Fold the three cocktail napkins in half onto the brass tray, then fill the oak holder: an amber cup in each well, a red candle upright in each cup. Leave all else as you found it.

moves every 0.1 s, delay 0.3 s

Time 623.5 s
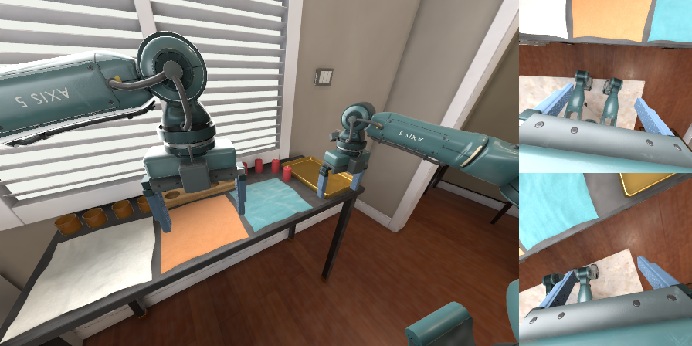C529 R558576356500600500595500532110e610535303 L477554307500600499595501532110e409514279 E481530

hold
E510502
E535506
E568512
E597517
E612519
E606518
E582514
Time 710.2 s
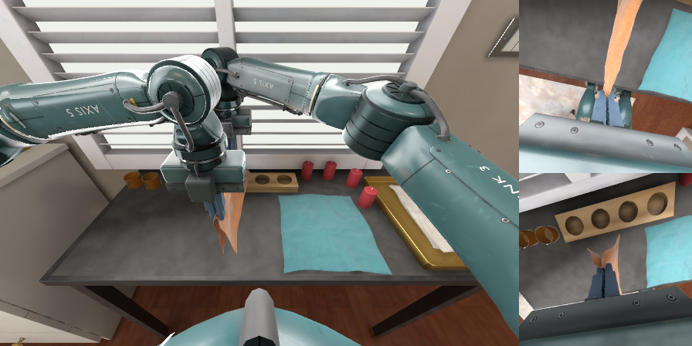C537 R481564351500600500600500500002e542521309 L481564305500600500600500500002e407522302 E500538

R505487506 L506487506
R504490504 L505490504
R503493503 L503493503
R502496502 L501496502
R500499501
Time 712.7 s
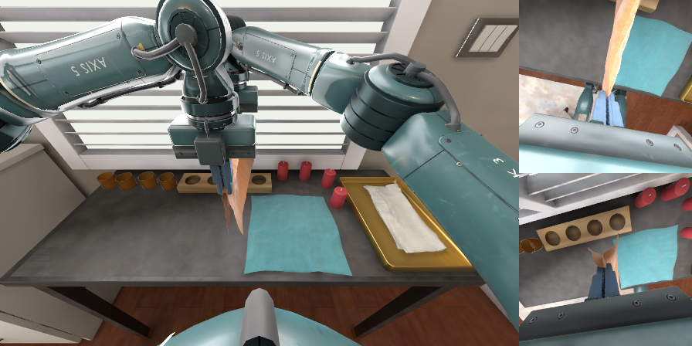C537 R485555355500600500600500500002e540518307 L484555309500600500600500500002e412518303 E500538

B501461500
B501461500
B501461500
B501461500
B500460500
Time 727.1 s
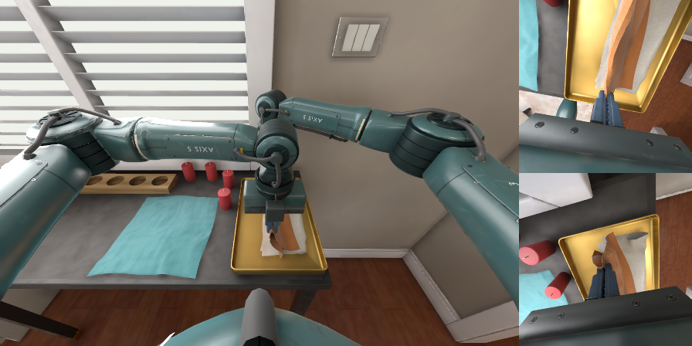C537 R507587357500600500600500499002e566534312 L506587310500600500600500499002e431532312 E500538

hold
R500499500 L500499500
R502494500 L501494500
R503487500 L503487500
R504482500 L505482500
R505480500 L505480500
R505481500 L504481500
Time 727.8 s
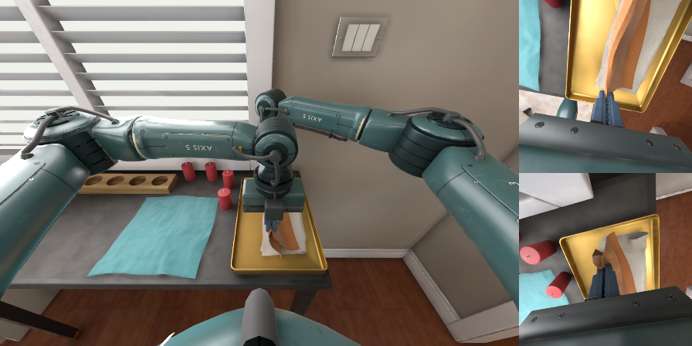C537 R507585357500600500600500499002e567532312 L507584310500600500600500499002e431531312 E500538

R503483500 L502484500
R497487500 L497488500
R491491500 L491491500
R484493500 L484493500
R478493500 L479494500
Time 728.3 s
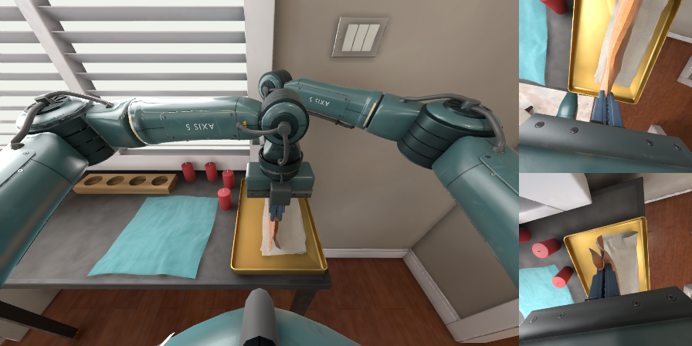C537 R508575357500600500600500499002e567528311 L507575310500600500600500499002e432526311 E500538

R475494500 L475494500
R474495500 L474495500
R476497500 L476497500
R479499500 L479499500
R482502500 L483502500
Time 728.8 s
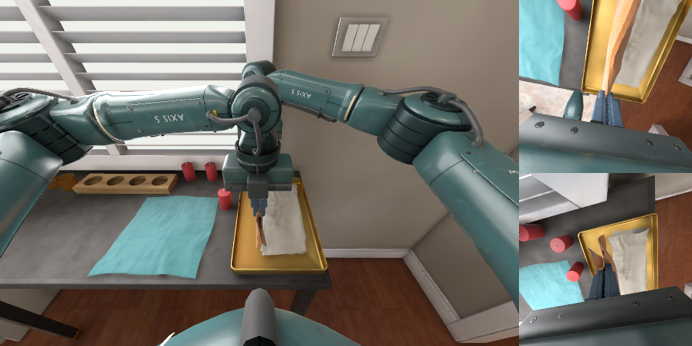C537 R497572357500600500600500499002e556526311 L496572310501600500600499499002e421526309 E500538

R485505500 L485505500
R487509500 L487509500
R488511500 L488511500e488502495
R491511500 L491511500e491501496
R494509501 L494509500e494504498
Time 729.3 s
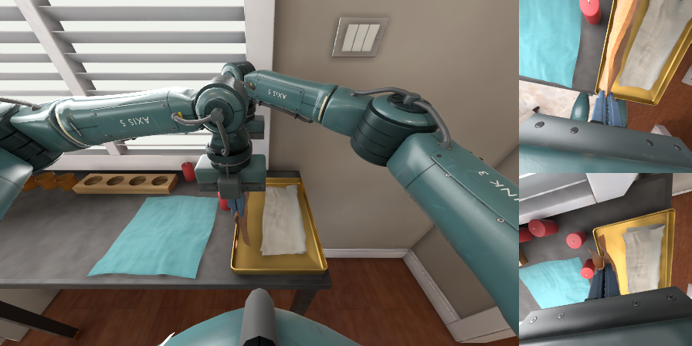C537 R488574357500600500600500499002e546527311 L487574311500600500600500499002e412528306 E500538

R498507501 L498506500
R501505500 L501504500
R503503500 L503503500
R504502500 L504503500
R506502500 L506502500
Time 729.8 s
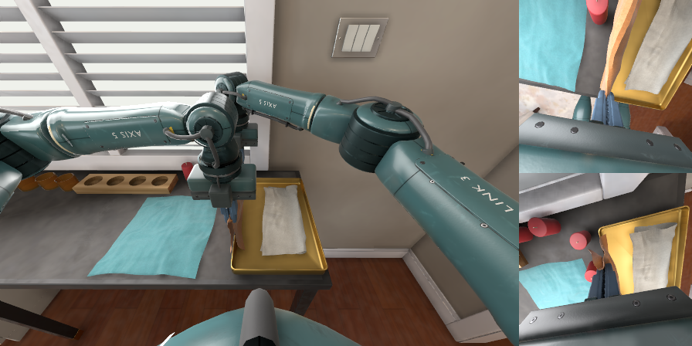C537 R485578357500600500600500499002e544529311 L485578310500600500600500499002e410530305 E500538

R507502500 L507502500
R508502500 L508502500
R509501500 L509501500
R510501499 L510501500
R510501500 L510501500
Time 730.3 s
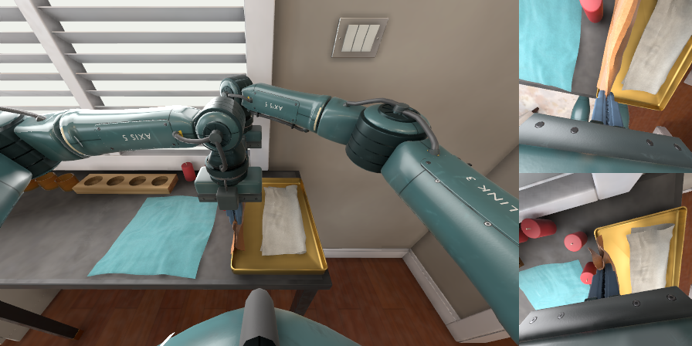C537 R488579357500600500600500499002e548530311 L488579310500600500600500499002e413530307 E500538

R510501500 L510501500
R511501500 L511501500
R512501500 L512501500
R512501500 L512501500
R512502500 L512501500
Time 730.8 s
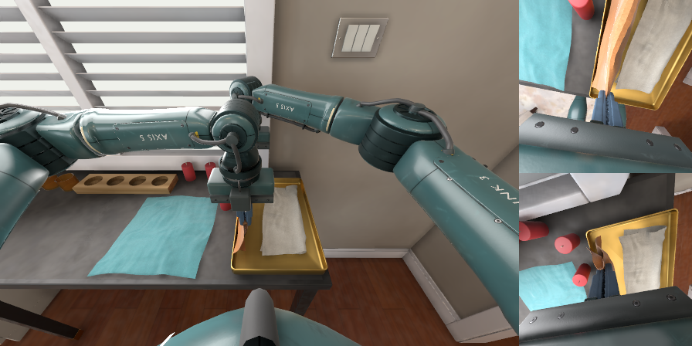C537 R494580357500600500600500499002e554530312 L493580310500600500600500499002e418530309 E500538

R512502500 L512502500
R512502500 L511502500
R511502500 L511502500
R510502500 L511502500
R510502500 L510503500
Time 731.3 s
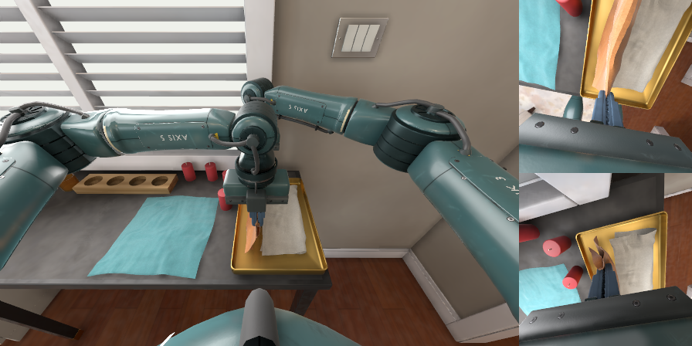C537 R500581357500600500600500499002e560531312 L500581310500600500600500499002e425530311 E500538

R511503500 L510504500
R511505500 L511504500
R511506500 L512505500
R511505500 L511505500
R509504500 L509505500
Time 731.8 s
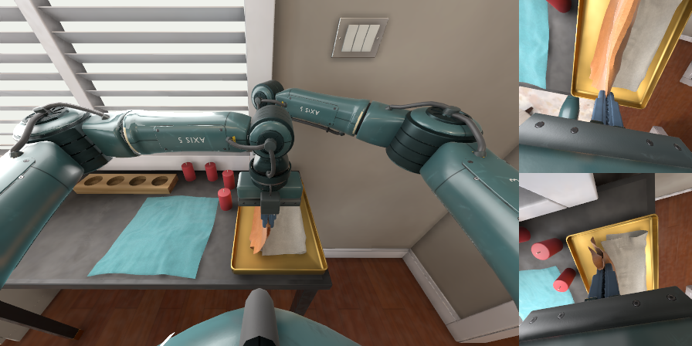C537 R506583357500600500600500499002e566531312 L506583310500600500600500499002e430531312 E500538

R507503500 L507503500
R504502500
R501501500
L500500500
hold
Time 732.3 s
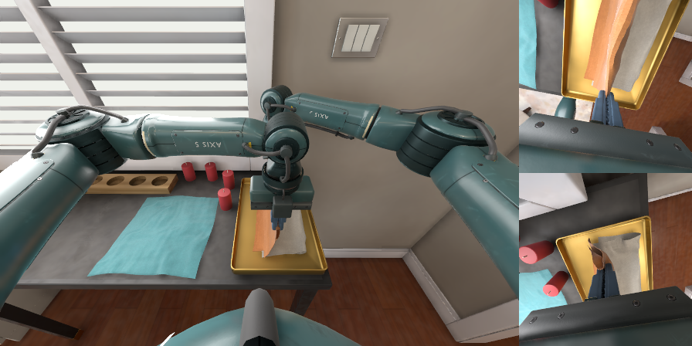C537 R510585357500600500600500499002e570533311 L510584310500600500600500499002e435532312 E500538

hold
R502500500 L502501500
R504500500 L504501500
R507501500 L506501500
R508502500 L508502500
R508503500 L509503500
R508504500 L508503500
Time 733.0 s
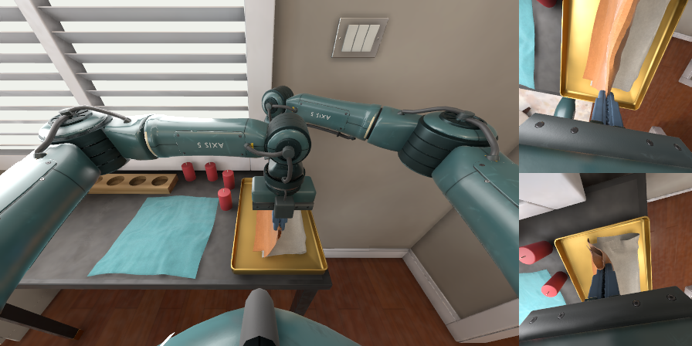C537 R511585357500600500600500499002e571533311 L511585310500600500600500499002e436532313 E500538

R508504500 L507504500
R508505500 L507505500
R508506500 L508506500
R508507500 L508507500
R507507500 L507508500
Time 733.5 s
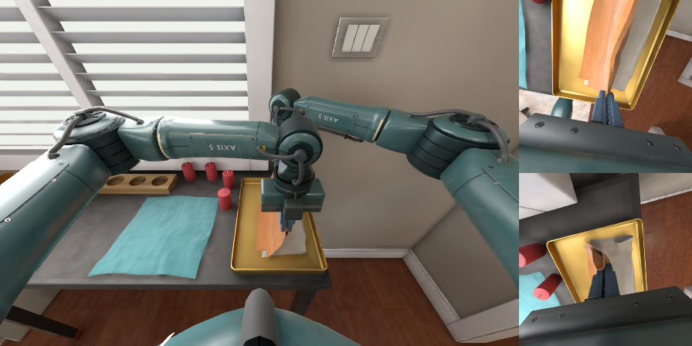C537 R516586357500600500600500499002e575534310 L515586310500600500600500499002e440533313 E500538

R506508500 L506507500
R506508500 L506507500
R506509500 L506509500
R505510500 L506510500
R505511500 L505511500
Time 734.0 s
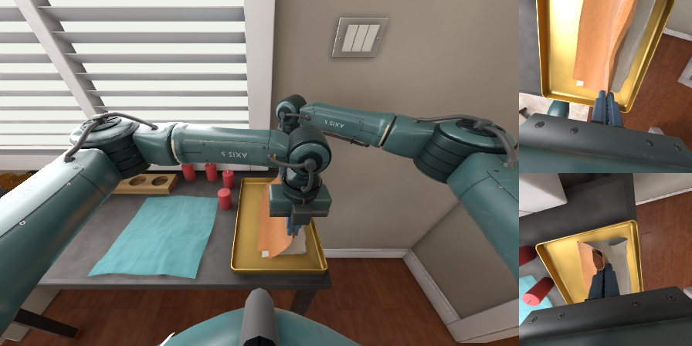C537 R520591357500600500600500499002e578536310 L519591310500600500600500499002e444535313 E500538

R505512500 L505512500
R505512500 L505512500
R505511500 L504512500
R504511500 L504511500
R503509500 L503508500
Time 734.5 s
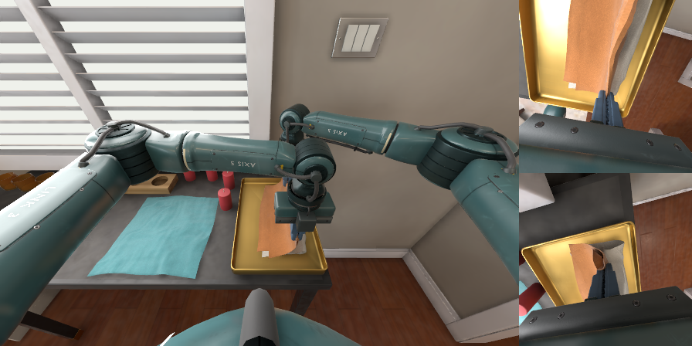C537 R523597357500600500600500499002e580539309 L522597310500600500600500499002e447538313 E500538

R502506500 L502506500
R501503500 L501504500
hold
hold
R500500500500500500510 L500500500500500500510
